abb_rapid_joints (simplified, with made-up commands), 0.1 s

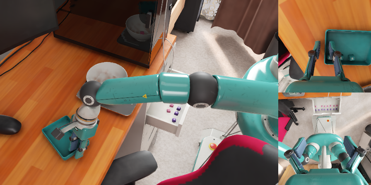R joints -40 34 44 -17 114 35, 438 -23 679, 0 0 -100, 0 -100 0, 96. L joints 20 64 40 -37 58 -124, 660 490 264, 15 30 -94, 89 -45 0, 24. Torso joints 455. Camera 346 884 1116, 20 -62 -76, -92 -38 7
T_ROB_R: MoveAbsJ [-39.7,34.3,44.1,-16.7,113.8,34.6], v10, fine, tool0;
T_ROB_R: g_MoveTo 96.0;
T_ROB_L: MoveAbsJ [20.2,63.8,39.8,-37.0,58.5,-123.7], v10, fine, tool0;
T_ROB_L: g_MoveTo 23.7;
Set_torso [455.0];

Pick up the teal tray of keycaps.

T_ROB_L: MoveAbsJ [20.2,64.0,39.2,-36.9,58.8,-123.9], v30, fine, tool0;
T_ROB_L: g_MoveTo 0.0;
